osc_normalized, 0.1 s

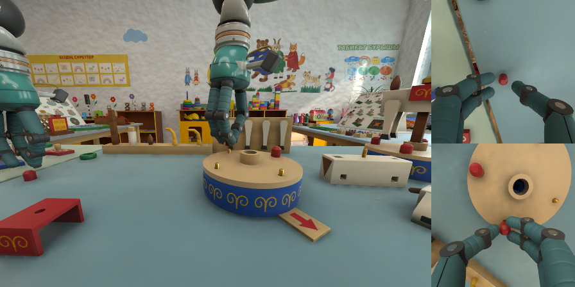R 469 14 81, 0 0 -100, -84 54 0, 8, tips 0 -13 145, 12 12 146, -12 12 146. L 409 387 42, 0 0 -100, -17 -98 -1, 23, tips 0 21 145, 12 -19 146, -12 -19 147. Base. Head 6 12. Camera 178 10 127, 97 11 -21, 11 -99 0

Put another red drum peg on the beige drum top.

[-0.001, 0.001, -0.006, 0.012, 0.015, 0.000, 0.92, 0.000, 0.000, 0.000, 0.000, 0.000, 0.000, 0.000, 0.000, 0.000, 0.000, 0.000, 0.000, 0.000, 0.000, 0.000, 0.64, 0.000, 0.000, 0.000, 0.000, 0.000, 0.000, 0.000, 0.000, 0.000, 0.000, 0.000, 0.000, 0.000, 0.000]
